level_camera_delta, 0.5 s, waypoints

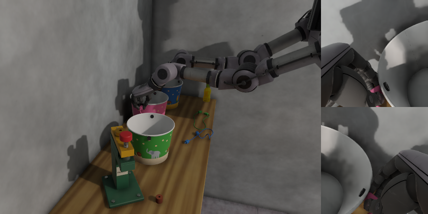R -2 488 1288, -10 99 -10, -96 -7 26, 7, tips 16 35 124, 21 59 125, 5 57 125, -12 43 56, -28 40 51. L -68 490 1086, -3 99 14, 97 6 -25, 8, tips 14 -35 124, 21 -57 126, 5 -58 125, -12 -43 56, -28 -40 51. Base. Camera 627, 2 41 91, 100 -4 0

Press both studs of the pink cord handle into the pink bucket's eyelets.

R501500503500500500493t502517494i500491497m500492496r500500500l500500500 L500500498500500500492t504482493i500511496m500509496r500500500l500500500
